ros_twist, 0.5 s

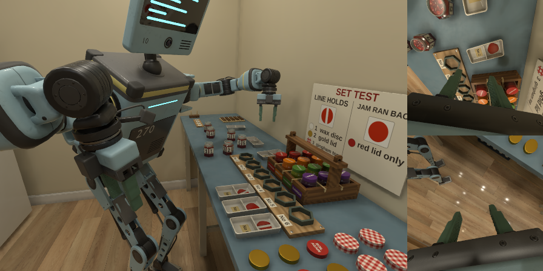R 406 -407 225, 2 19 -98, 99 -10 0, 55. L 470 418 196, 6 -21 -97, 96 28 0, 52. Base. Camera 706 -630 460, -47 82 -32, 87 49 -1

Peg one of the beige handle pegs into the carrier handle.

right_twist: {linear: {x: 0.000, y: 0.000, z: 0.000}, angular: {x: 0.00, y: 0.00, z: 0.00}}
right_gripper: {position: 0.055}
left_twist: {linear: {x: -0.186, y: 0.158, z: -0.015}, angular: {x: 0.02, y: 0.01, z: -0.34}}
left_gripper: {position: 0.052}
cmd_vel: {linear: {x: 0.000, y: 0.000}, angular: {z: 0.000}}
